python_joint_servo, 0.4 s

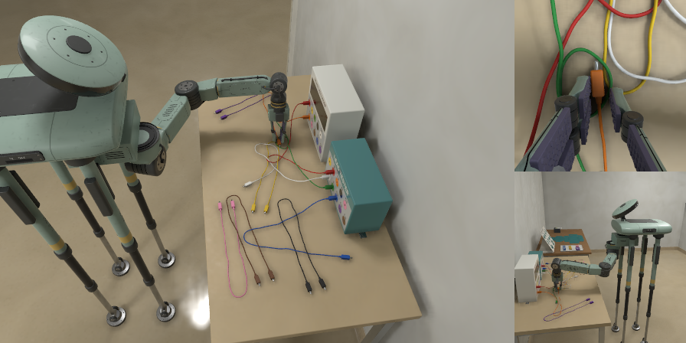R joints -71 87 81 83 -100 -96 79, 731 231 23, -1 -24 -97, -100 5 0, 20. Torso joints 603. Base. Camera 477 -896 1175, 9 63 -77, 99 -14 0
arm.servo_j([-1.235, 1.527, 1.417, 1.448, -1.751, -1.675, 1.382])
arm.gripper.move(0.020)
torso.move(0.603)
base.move(0.000, 0.000, 0.000)

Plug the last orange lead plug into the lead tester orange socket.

arm.servo_j([-1.237, 1.522, 1.425, 1.462, -1.748, -1.665, 1.371])
arm.gripper.move(0.000)
torso.move(0.608)
